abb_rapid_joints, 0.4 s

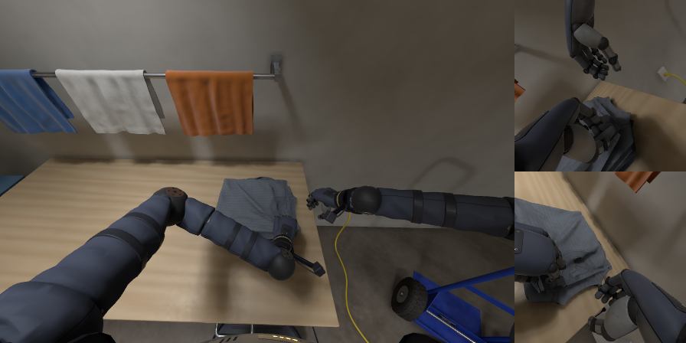R joints 85 65 -115 120 41 -37 51, 468 -218 933, 0 0 -100, 87 49 0, 30, tips 15 24 125, 21 69 125, 4 70 125, -13 70 122, -28 72 109. L joints 64 2 -117 103 1 -87 102, 419 -109 876, 35 -1 -94, -88 33 -33, 11, tips 15 -36 124, 21 -61 126, 4 -62 125, -13 -61 122, -29 -64 110. Torso joints 782. Base. Head 0 46. Camera 131 0 1494, 70 0 -72, 0 -100 0
T_ROB_R: MoveAbsJ [84.7,64.6,-114.7,120.3,41.0,-37.4,50.9], vmax, fine, tool0;
T_ROB_R: g_MoveTo 30.3;
T_ROB_R: Set_thumb [15.2,24.1,124.6];
T_ROB_R: Set_index [21.0,69.2,125.5];
T_ROB_R: Set_middle [3.9,69.5,125.2];
T_ROB_R: Set_ring [-12.6,70.0,121.9];
T_ROB_R: Set_little [-28.0,71.8,109.1];
T_ROB_L: MoveAbsJ [64.3,1.7,-116.6,103.5,1.5,-87.5,102.1], vmax, fine, tool0;
T_ROB_L: g_MoveTo 10.9;
T_ROB_L: Set_thumb [15.4,-35.6,123.9];
T_ROB_L: Set_index [21.1,-61.1,125.6];
T_ROB_L: Set_middle [4.1,-61.9,125.2];
T_ROB_L: Set_ring [-13.4,-60.5,121.9];
T_ROB_L: Set_little [-28.6,-64.0,110.3];
Set_torso [781.8];
Set_base [0.0,0.0,0.0];
Set_head [0.0,45.9];

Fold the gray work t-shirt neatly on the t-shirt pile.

T_ROB_R: g_MoveTo 30.2;
T_ROB_R: Set_thumb [15.5,23.5,124.3];
T_ROB_R: Set_index [21.2,69.8,125.5];
T_ROB_R: Set_middle [3.9,69.4,125.1];
T_ROB_R: Set_ring [-12.6,70.2,122.0];
T_ROB_R: Set_little [-27.9,71.1,109.4];
T_ROB_L: MoveAbsJ [62.1,2.6,-115.0,105.7,-1.4,-90.6,100.3], vmax, fine, tool0;
T_ROB_L: g_MoveTo 28.6;
T_ROB_L: Set_thumb [15.3,-24.5,124.3];
T_ROB_L: Set_index [21.0,-69.3,125.2];
T_ROB_L: Set_middle [4.0,-69.4,125.4];
T_ROB_L: Set_ring [-12.5,-69.4,122.0];
T_ROB_L: Set_little [-27.3,-70.5,109.2];
